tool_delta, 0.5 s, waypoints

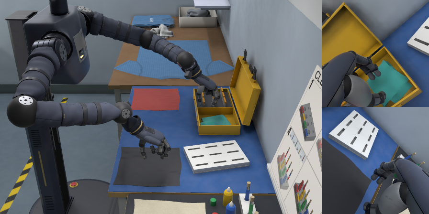R -37 823 1137, 1 100 0, 99 -1 12, 46, tips 15 16 124, 24 78 125, 6 77 125, -10 40 66, -22 39 60. L 195 809 1509, -2 100 0, -99 -2 12, 31, tips 15 -24 125, 24 -69 125, 6 -70 126, -10 -40 66, -21 -39 59. Base. Camera 946, -1 48 88, 100 1 0

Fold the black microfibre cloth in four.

R499494510500500501485t501513499i500493500m500492499r500500499l501500499 L546545501501500498503t500501500i500498501m500498500r500500500l500500500 B500500500
